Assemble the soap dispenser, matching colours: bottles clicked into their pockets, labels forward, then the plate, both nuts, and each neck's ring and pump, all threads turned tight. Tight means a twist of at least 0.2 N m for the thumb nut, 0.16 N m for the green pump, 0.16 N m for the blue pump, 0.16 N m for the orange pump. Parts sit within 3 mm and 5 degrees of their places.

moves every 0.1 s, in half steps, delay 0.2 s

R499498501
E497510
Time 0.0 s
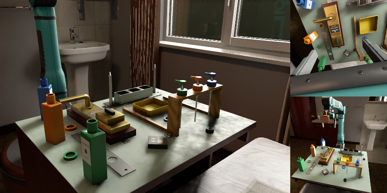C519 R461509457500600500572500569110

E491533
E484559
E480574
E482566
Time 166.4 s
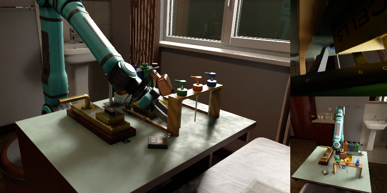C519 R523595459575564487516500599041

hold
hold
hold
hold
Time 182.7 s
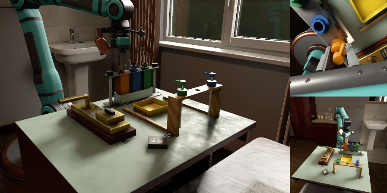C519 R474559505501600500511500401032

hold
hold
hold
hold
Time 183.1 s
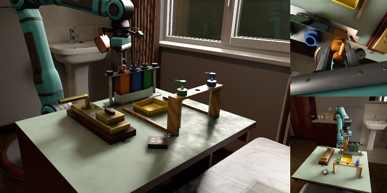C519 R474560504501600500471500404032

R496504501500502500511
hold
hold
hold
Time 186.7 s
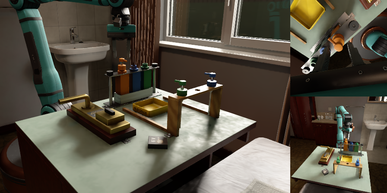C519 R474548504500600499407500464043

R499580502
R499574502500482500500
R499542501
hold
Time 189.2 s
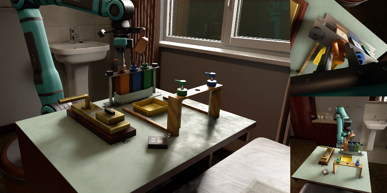C519 R474560505500600501522500598032

R498500501500642500500
R499500501500642500500
R499500502500642500500
R500500500500642500500
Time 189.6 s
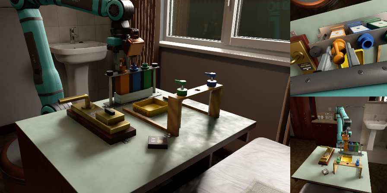C519 R474560505501600500587499550032

R500500500500640500500
R498500500500640502500
R498500500500640500500
R498500501500642500500
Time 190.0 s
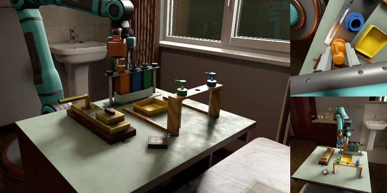C519 R474560505501600500595499470032

R498500501500642500500
R499500501500642500500
R497500501500642500500
R498498499500634500500
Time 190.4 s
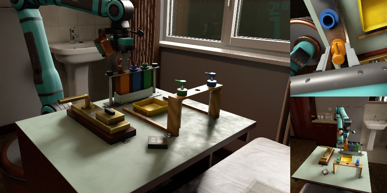C519 R474560505501600500542499409032

R498498500500596500500
hold
R498498500500518500500
hold
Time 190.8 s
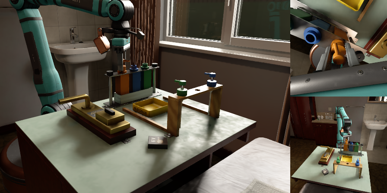C519 R474560504500600499475499403032

hold
hold
R498498501500500500511
hold
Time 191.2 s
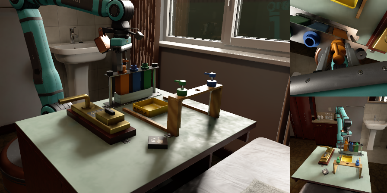C519 R474560504500600499471500404032

hold
hold
R499474502
R498432501
R498414501500474500500
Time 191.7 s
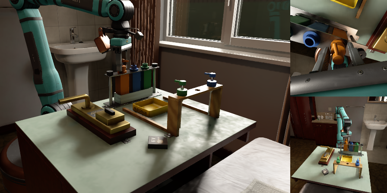C519 R474560504500600500471500404043

R498436501500430500500
R501470502500390500500
R500492502500368500500
R498498502500360500500
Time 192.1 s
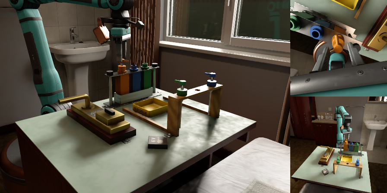C519 R474549504500600500492500400043

R498498502500358500500
R497498501500358500500
R499498502500358500500
R499498501500358500500
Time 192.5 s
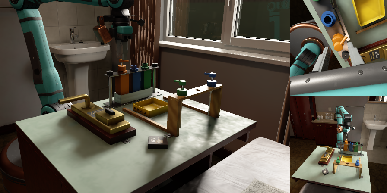C519 R474549504500600500567500426043

R498498501500358500500
R498498501500358500500
R498498502500358498500
R498498502500358498500
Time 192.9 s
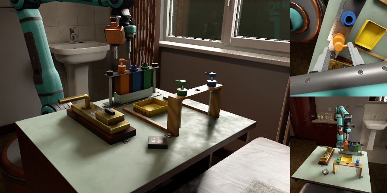C519 R474549504500600500600500500043

R497498501501358498500
R497498501500358500500
R499498501500358500500
R498498501500358500500
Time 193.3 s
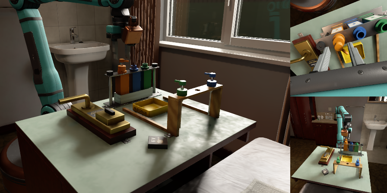C519 R474549504500600500567500574043

R498498501500358500500
R498498500502358500500
R498498500502358500500
R500498500500358500500
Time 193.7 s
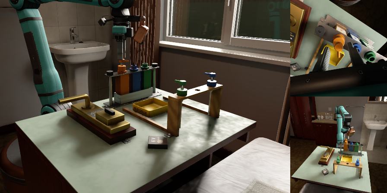C519 R474549504500600500490500600043

R499498502500358500500
R499498502500358500500
R499498501500360500500
R498498501500360500500
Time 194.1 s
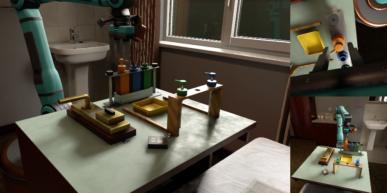C519 R474549504500600500420500560043

R498498501500358500500
R498498500500358500500
R498498500500358500500
R499522502500384500500
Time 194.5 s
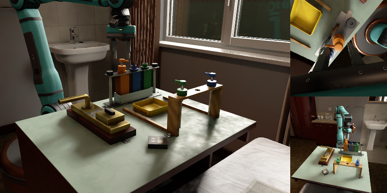C519 R474549504500600499402500481043

R499566502500428500500
R499582502500468500500
R499560501
hold
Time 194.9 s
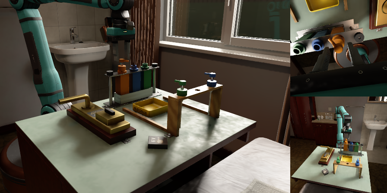C519 R474555504500600500430500428043

R499504501
R499500501500500500460
R499498501500500500460
R499498501500500500460
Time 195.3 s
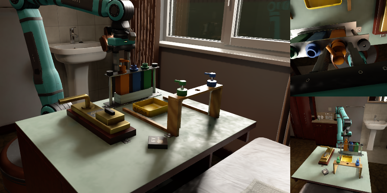C519 R474560504500600500432500427043

R499498501500500500490
R499498501500526500490
R499498501500570500490
R499498501500610500500
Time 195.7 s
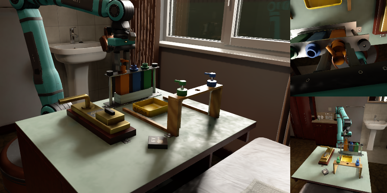C519 R474560504500600500432500427032

R497498500500632500500
R497498501500640500500
R497498501500642500500
R498498502500642500500
